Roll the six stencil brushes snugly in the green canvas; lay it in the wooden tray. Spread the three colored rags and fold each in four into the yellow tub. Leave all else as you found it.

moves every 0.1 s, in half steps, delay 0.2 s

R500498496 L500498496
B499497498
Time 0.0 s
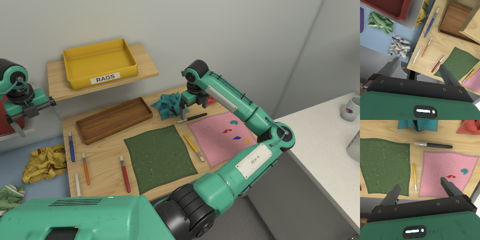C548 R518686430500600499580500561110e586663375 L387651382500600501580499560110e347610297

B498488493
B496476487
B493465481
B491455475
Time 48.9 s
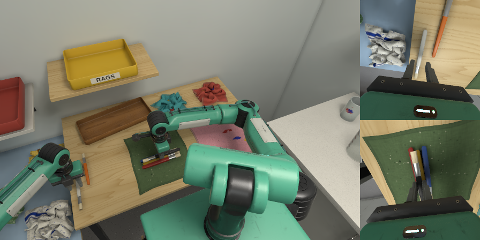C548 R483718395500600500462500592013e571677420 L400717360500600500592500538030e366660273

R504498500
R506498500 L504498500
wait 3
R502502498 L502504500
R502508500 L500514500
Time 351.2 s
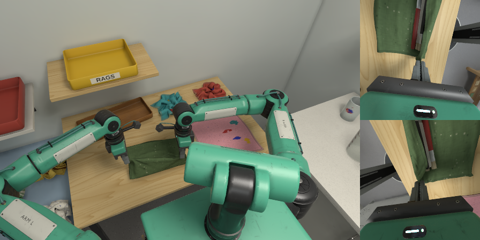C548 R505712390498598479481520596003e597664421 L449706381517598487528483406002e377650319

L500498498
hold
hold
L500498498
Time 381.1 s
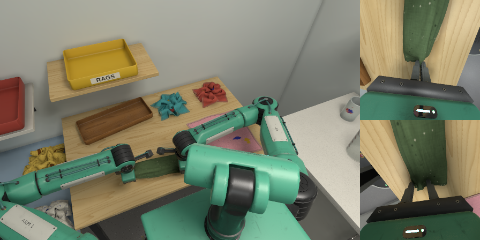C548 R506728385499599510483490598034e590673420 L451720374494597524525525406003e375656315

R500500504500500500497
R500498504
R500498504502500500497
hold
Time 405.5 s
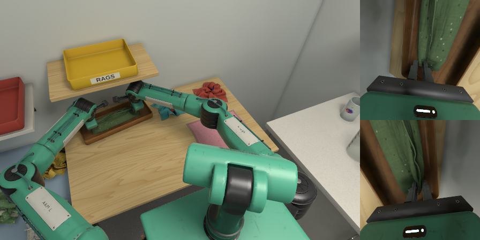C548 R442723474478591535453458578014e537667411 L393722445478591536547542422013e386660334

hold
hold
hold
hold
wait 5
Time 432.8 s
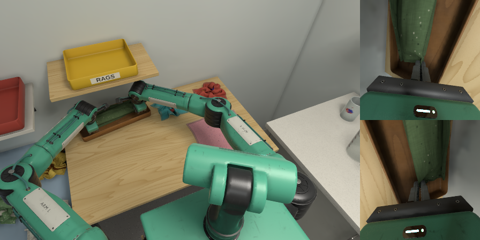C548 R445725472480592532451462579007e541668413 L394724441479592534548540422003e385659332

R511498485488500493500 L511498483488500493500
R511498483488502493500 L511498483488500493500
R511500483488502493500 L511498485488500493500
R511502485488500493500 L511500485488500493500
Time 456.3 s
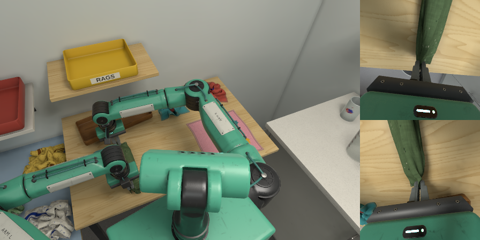C548 R433718410510599505408511462004e520652422 L454717359511599505592488538004e366661315

R479512489502500496500 L481512489502500494500
R482516491502500496500 L481516489
R484516491 L484518491502500498500
R488518493 L488518493
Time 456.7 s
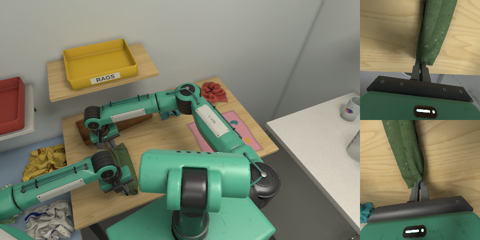C548 R428721407515599506409516462004e512654418 L449720356515599507591483538004e361663306

R492518494 L490518495
R494514494 L494514496
R496510496 L498510498
L500504498
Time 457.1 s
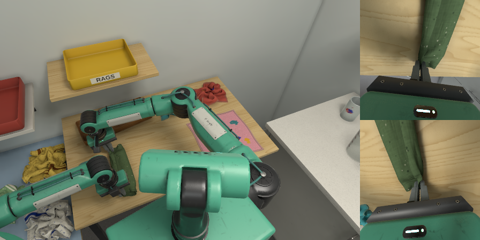C548 R424725406516599507409517462004e508656416 L445724355516598507591482538004e359666301

R502500500
hold
hold
hold
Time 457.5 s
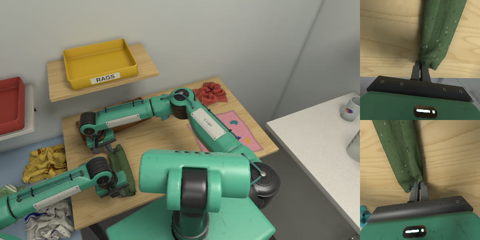C548 R424726406515599507409517462004e507657415 L445725355516598507591482538004e359667300

L504500500
R504498500 L506500500
hold
L504498500
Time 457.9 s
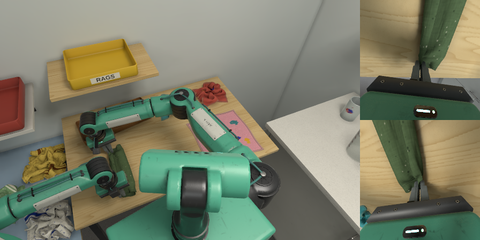C548 R424726406515599507409517462004e507657415 L445726355516598507591482538004e359667300

hold
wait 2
R504500500500500500520 L502498500500500500520
hold
hold
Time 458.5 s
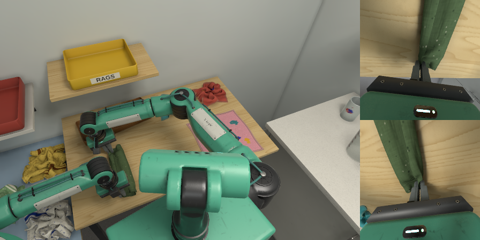C548 R424726406515599507409517462004e507657415 L445725355516598507591482538004e359667300

hold
R502494500 L504496500
R504490500 L504492500
R506488500 L506490500
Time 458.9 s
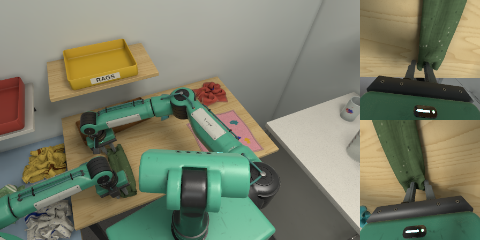C548 R424726406515599507409517462024e507657415 L445725355516598507591482538024e359667300

R506488500 L506488500
R506488500 L506488502
R506486500 L506488502
R504488500 L504490500
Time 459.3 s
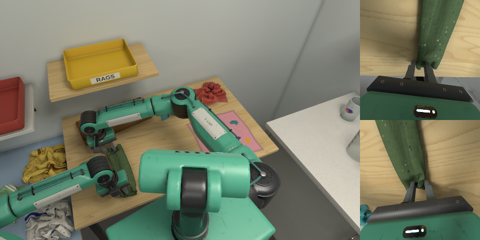C548 R424724406515599507409517462024e507657416 L446724355516598507591482538024e359666301

hold
hold
hold
R506476500 L502490498
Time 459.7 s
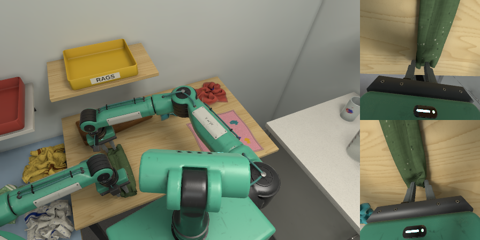C548 R425723407515599507409517462024e508656416 L446722356516598507591482538024e360665302

R510454500498500502500e508472504 L500480498
R516444499498500506500e523470511 L498474498
R526448501496500508500e537478518 L496472500
R546460506495500510500 L494476502
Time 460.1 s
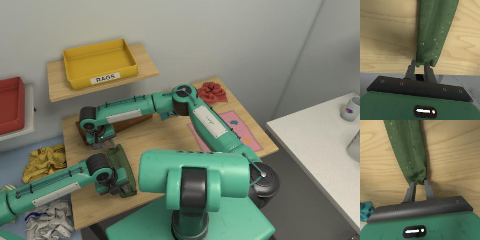C548 R425718406515599506409516462024e509653416 L446720355516598507591482538024e359664301

R563472511495500514500 L492482504498500500500
R581482514495500514500 L489486511
R591484514495500512500 L487488517
R595488513493500512500e612506529 L483490523
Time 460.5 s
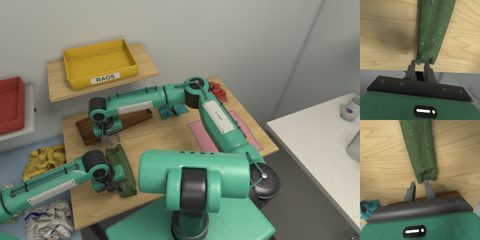C548 R434709408507600503408508462024e522649422 L444716356516598507591482538024e359661300

R593492513493500512500e617508522 L481492527
R587496510495500512500e611512515 L481496527
R584498508495500512500e604512507 L483498525
R582500506495500510500e602512501 L485498523
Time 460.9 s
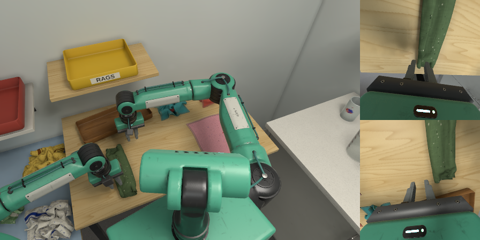C548 R454707411497600499408497461024e547650429 L440714361516598506591483538024e359661299

R580500504495500510500 L485498521
R580498502495500512500 L485498521
R580498502495500512500 L485500521
R582500500495500510500 L485500523e504494510
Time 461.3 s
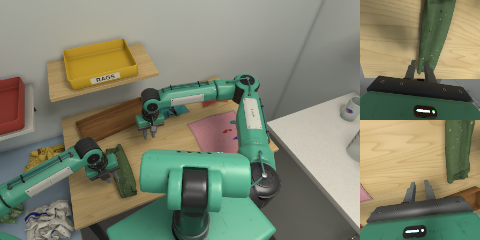C548 R471707412488599495409487462024e570653429 L436713366516598506591482538024e359660300

R582502500495500510500 L485500523
R580500498495500510500 L485500523
R580500496495500510500 L485502523
R576502494496500510500e594504451 L485502523
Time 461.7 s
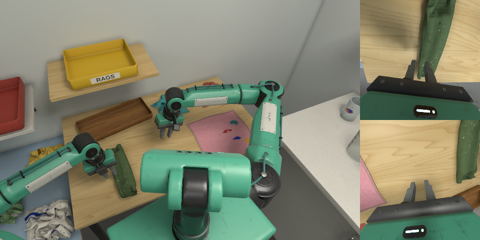C548 R489707413478597491410477463024e593656424 L433714371516598506591483538024e359660301

R570502495496500510500 L487502519
R554500495496500506500 L491502514
R538500496498500504500 L495502510
R518500497
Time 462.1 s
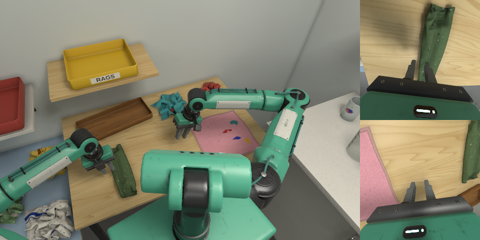C548 R505708412471595488412468464024e614658413 L430714376516598506591483538024e360661303

L498500500
L498498498
hold
hold
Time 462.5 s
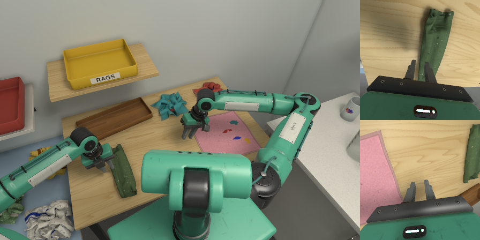C548 R510708412469594487413466464024e620658409 L429715378516598506591483538024e360661304

hold
L500498496
R498498496 L498498494
hold
hold
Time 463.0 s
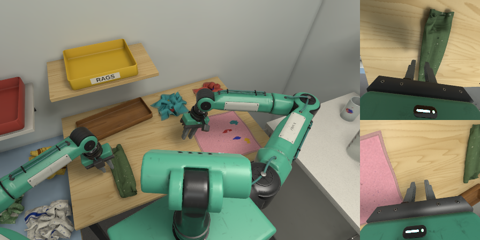C548 R510708412469594487413466464024e620658409 L429715378516598506591483538024e360661303

hold
R483498489500500500476 L498500498502500500500
R465500480 L496500496502500498500
R445500473 L492500494502500494500
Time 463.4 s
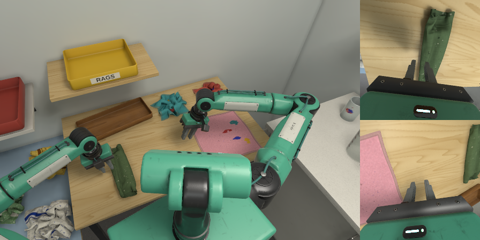C548 R510708412469594487413466464024e620658409 L429715378516598506591483538024e360661303

R432500467 L490500495504500492500
R428500464e422498544 L490502495504500492500
R428500464500500498500e418494542 L492502492504500494500
R428502466e414496538 L492502492504500494500
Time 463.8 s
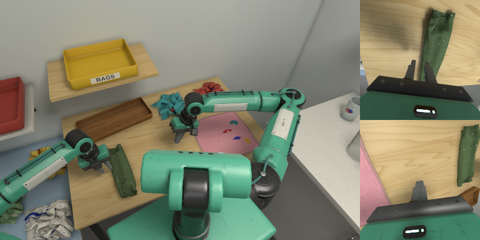C548 R497709406469594487413467464000e609659416 L427715377520598508590478537024e359662300

R428504466e416502534 L492502494504500492500
R428504466e415502528 L492500494504500492500
R428504464e411502524 L492500494504500494500
R430506467502500500500e413502520 L490502495504500494500
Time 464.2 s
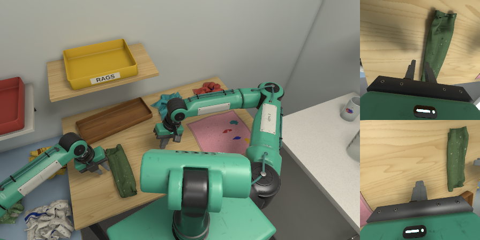C548 R482710399470595487412468464000e591658424 L425716376526596511589472537024e357664295

R430506467e409504517 L492500494504500492500
R428508468500500498500e409504513 L492500494504500492500
R430508465500500498500e408502507 L492502494504500494500
R426508466502500498500e406496503 L492502496504500494500
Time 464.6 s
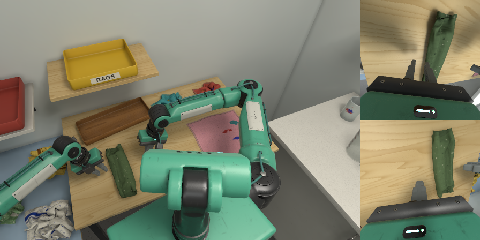C548 R466711392471595488412469464000e572658429 L423716376531594513587466536024e356665290

R426508468504500496500e402502499 L494500494504500494500
R434510471504500494500e408506493 L494500494502500494500
R447516475502500496500e425504492 L494500496502500494500
R465520484 L496500498502500494500
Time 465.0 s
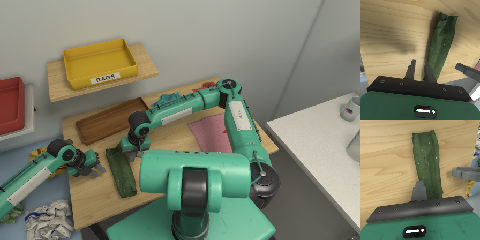C548 R450714385474596489411472463000e552658430 L421717375535592515585461535024e355667286

R482522491500500500500 L498500496502500496500
R496514494
R500502498
L504498500
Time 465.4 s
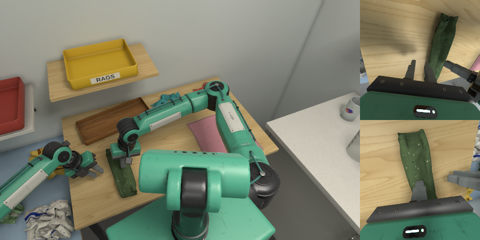C548 R443718382476597489411474463000e540659428 L419717374539591516584458535024e354668283

hold
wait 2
R504498500 L504498500
R506498500
L504498500
